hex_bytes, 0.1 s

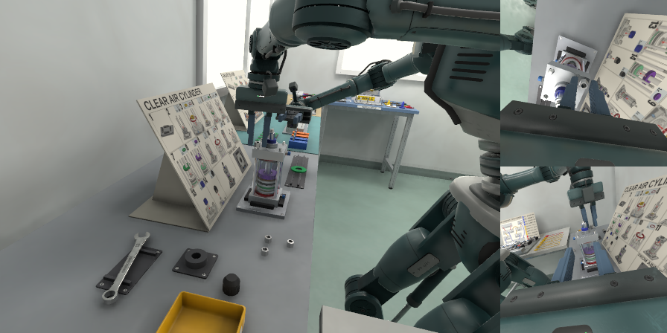R 127 177 856, -32 1 -95, -95 0 32, 34. L 31 191 652, -1 100 0, -99 -1 11, 21. Base. Camera 1143, 3 37 93, 100 -7 0

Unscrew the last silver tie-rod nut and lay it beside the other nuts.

800800800800800800B0E8008008007FA807A5ECEC800800800
